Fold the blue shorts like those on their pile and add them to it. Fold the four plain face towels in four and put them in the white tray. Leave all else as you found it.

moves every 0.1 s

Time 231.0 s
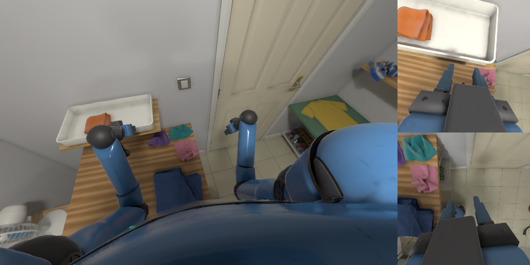C557 R544671368486594531590500543046e547651278 L411633343482576563596500527046e435649256

hold
hold
hold
hold
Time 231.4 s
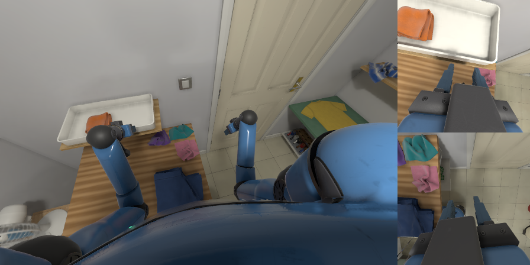C557 R545671368486594531590499543046e549651278 L411633344483576563596500527046e437649257

hold
hold
hold
hold
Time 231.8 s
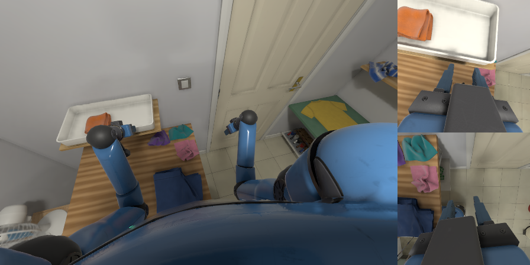C557 R544671368486594531590500543046e548651278 L411633343483576563596500527046e436649257

hold
R500502500 L500503500
R501507500e500507500 L501507500e500507500
R501513500e500514500 L501512500e500514502
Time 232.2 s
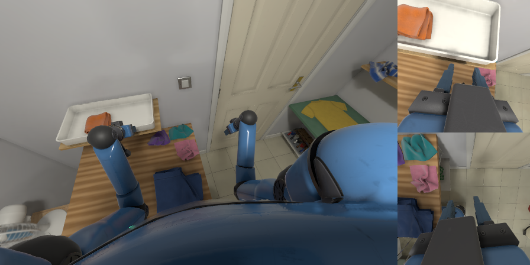C557 R545672368486594531590500543046e548650278 L411633344483576563596500527046e436648256

R500517500e500519501 L500516500e499518502
R499519500e500520500 L500520500e500520500
R499523500e500521499 L499524500e501521497
R500525500e500521498 L499524500e501521496
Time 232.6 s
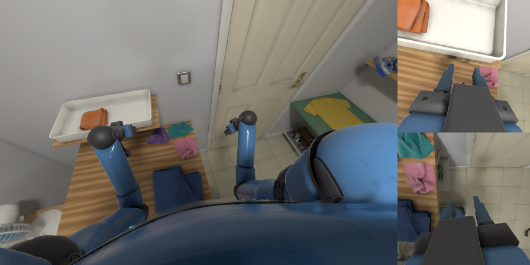C557 R544672368486594531590500543046e548650278 L411634344483576563596500527046e436648256

R501524500e500520498 L500523499e501521497
R501521499e500520499 L501521499e501520499
R500518499e500520500 L501518500e500520501
R500518500e500520500 L500518500e500520501
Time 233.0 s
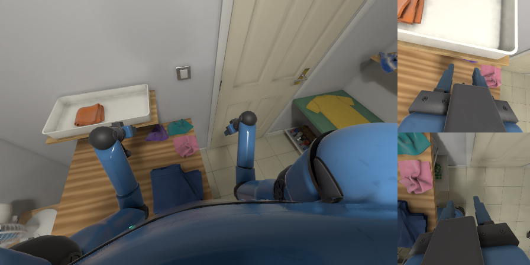C557 R544673368486594531590500543046e548650277 L411634344483575563596500527046e436649255

R500520500e500520500 L500520500e500520500
R500520500e500520500 L500520500e500520500
R500519500e500520500 L500519500e500520501
R500519500e500520500 L500519500e500520500
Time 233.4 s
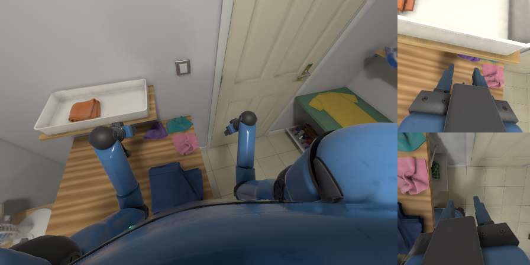C557 R545673368486594531590500543046e548650277 L411635344483576563596500527046e436648255

R500519500e500520500 L500519500e500520500
R500520499e500520500 L500520499e500520499
R500519500e500520500 L500519499e500520500
R500519500e500520500 L500519500e500520500
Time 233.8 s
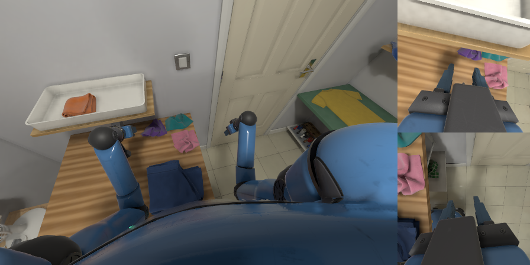C557 R545673368486594531590499543046e548650277 L411635343483576563596500527046e436649255

R500520500e500520500 L500520500e500520500
R500520500e500520500 L500520500e500520500
R500519500e500520500 L500519500e500520501
R500519499e500520500 L500519500e500520501
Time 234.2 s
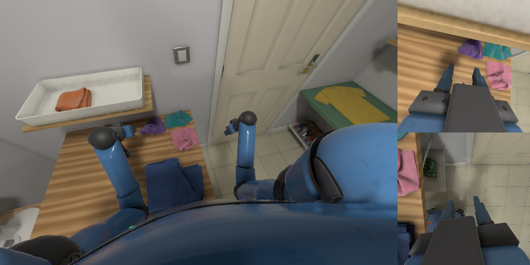C557 R544673368486594531590500543046e548650277 L411635344483576563596500527046e436648255

R500520499e500520500 L500520500e500520500
R500520500e500520500 L500520500e500520500
R500519500e500520500 L500519500e500520500
R500517500e500520501 L500517500e499519502
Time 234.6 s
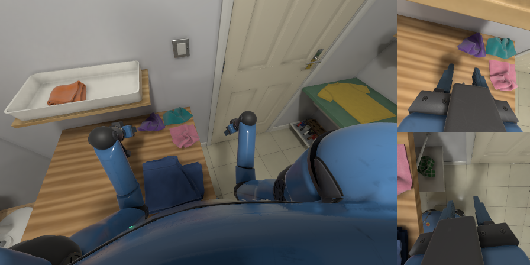C557 R544673368486594531590500543046e548650277 L411635344483576563596500527046e436648255

R500514500e500520503 L500514499e499519505
R500509500e500514503 L500509499e499513504
hold
hold
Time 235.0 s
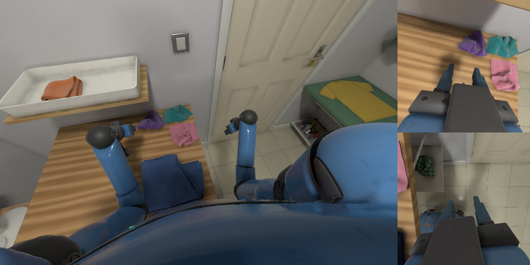C557 R544671368486594531590500543046e548651278 L411633343483576563596500527046e436649257

hold
L500501500
hold
hold
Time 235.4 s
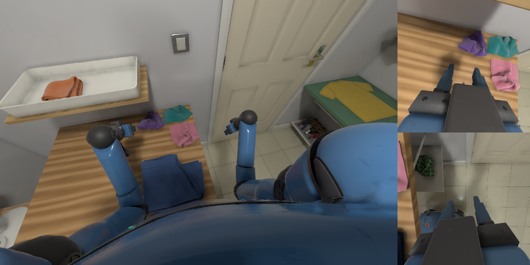C557 R544671368486594531590500543046e548651278 L411633344483576563596500527046e436649257

R498499500500499500500 L503502500500501501500
R495498499501498499500 L507504501499503501500
R491496498501496499500 L511505502498504502500
R488495497501494498500 L513507502498505503500
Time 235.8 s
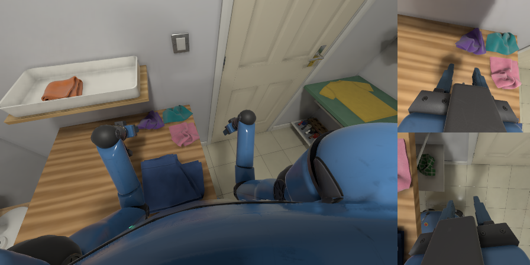C557 R542670367486594531588498547046e547651278 L415635344484576562597503522046e437649256

R486493498501493498500 L516510503497507503500
R484493498501492498497 L519511504497508504497
R481492498502491497500 L522513504497509505500
R479492499502490497500 L525514505496511505500
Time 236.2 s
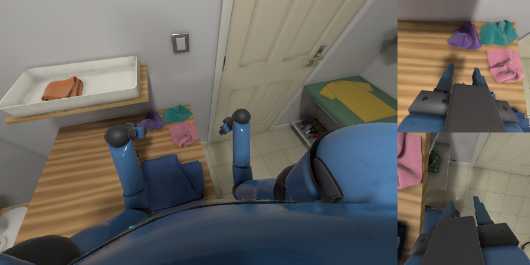C557 R534667366486594532581493558043e546651278 L423640346486579560599510509046e439650254

R477492500502489497500 L526515505495512505500
R475492500502488496500 L526516505495512506500
R475493501502488496500 L525516505495512506500
R476494502502488497500 L524515505495512506500
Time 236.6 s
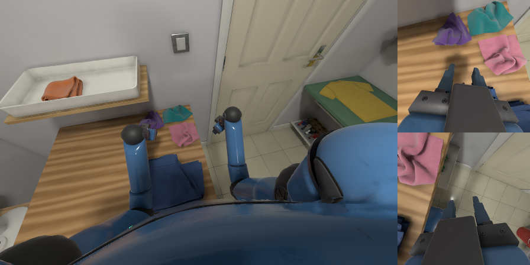C557 R524664366486594532571487569043e544651280 L433646348489582557598518492043e442650254

R477495503502487497500 L523514504495513506500
R477496504503487496497 L522514504495513506500
R477497504503488496500 L520514504495513506497
R478497505502488497500 L518514504495512506500
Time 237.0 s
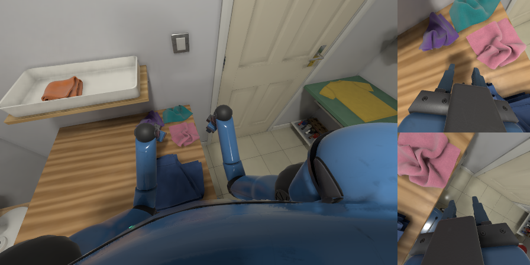C557 R513662368485593533553480582040e541650283 L444654351492586551591527469043e444650256

R478498505502488497500 L516513503495513505500
R479499505501487497500 L515512503495514505496
R478500506500486497500 L513512507495514505500
R477502508498486497500 L512511512494515504500
